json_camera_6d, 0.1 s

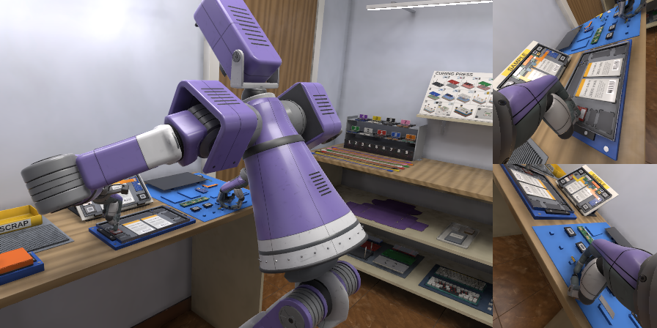R -64 172 1358, -5 97 25, -97 -11 20, 2, tips 17 34 107, 18 57 108, 6 43 74, -10 40 66. L -398 191 1093, -5 96 26, 4 26 -96, 0, tips 21 -44 80, 18 -48 125, 7 -43 74, -10 -40 66. Base. Camera 1316, 5 -97 -25
{"right": {"position": [-0.064, 0.172, 1.358], "rotation": [-0.220, 0.238, -0.946, -0.974, -0.106, 0.200], "gripper": 0.002, "thumb": [0.017, 0.034, 0.107], "index": [0.018, 0.057, 0.108], "middle": [0.006, 0.043, 0.074], "ring": [-0.010, 0.040, 0.066]}, "left": {"position": [-0.398, 0.191, 1.093], "rotation": [0.998, 0.041, 0.052, 0.040, 0.262, -0.964], "gripper": 0.000, "thumb": [0.021, -0.044, 0.080], "index": [0.018, -0.048, 0.125], "middle": [0.007, -0.043, 0.074], "ring": [-0.010, -0.040, 0.066]}, "base": [0.000, 0.000, 0.000]}

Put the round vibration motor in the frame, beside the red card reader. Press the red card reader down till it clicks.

{"right": {"position": [-0.063, 0.169, 1.358], "rotation": [-0.220, 0.237, -0.946, -0.974, -0.106, 0.200], "gripper": 0.000, "thumb": [0.017, 0.036, 0.105], "index": [0.019, 0.054, 0.106], "middle": [0.006, 0.043, 0.071], "ring": [-0.010, 0.040, 0.063]}, "left": {"position": [-0.399, 0.194, 1.094], "rotation": [0.998, 0.040, 0.052, 0.040, 0.262, -0.964], "gripper": 0.000, "thumb": [0.022, -0.044, 0.080], "index": [0.017, -0.048, 0.125], "middle": [0.007, -0.043, 0.074], "ring": [-0.009, -0.041, 0.066]}, "base": [0.000, 0.000, 0.000]}
